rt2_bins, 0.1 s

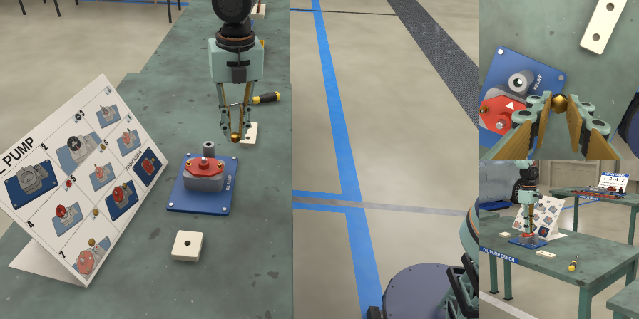R 801 -97 130, -1 0 -100, -96 -27 1, 24. Camera 714 712 691, 7 -77 -63, -99 -10 2

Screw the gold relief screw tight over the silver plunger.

0 143 129 129 128 127 138 255
